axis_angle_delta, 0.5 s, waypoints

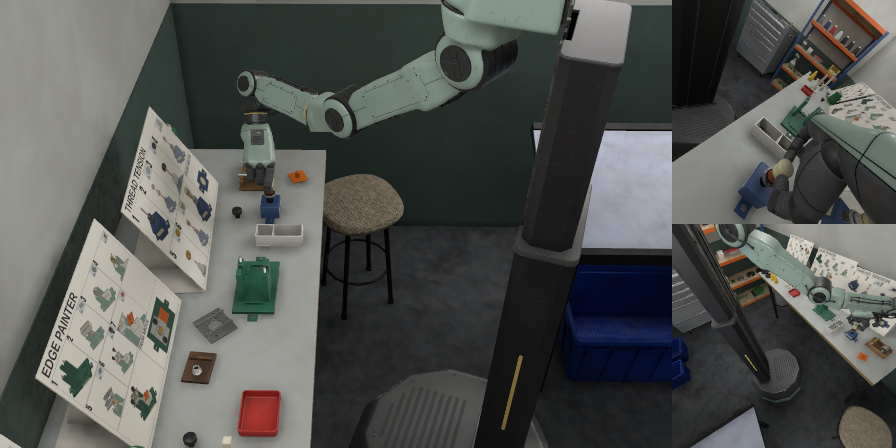R 604 -162 95, 2 1 -100, -42 91 0, 10, tips 24 35 128, 24 75 130, 8 54 75, -13 52 68. Base. Camera -103 1222 1313, 26 -70 -66, -94 -34 -1

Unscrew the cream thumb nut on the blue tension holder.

position: 0.0 -0.1 0.0; rotation: -0.02 0.03 -1.00 28.7; gripper: 1.4; thumb: 0.0 -0.3 0.0; index: 0.0 0.3 0.0; middle: 0.0 0.0 0.1; ring: 0.0 -0.1 0.0
base: 0.0 0.0 0.0
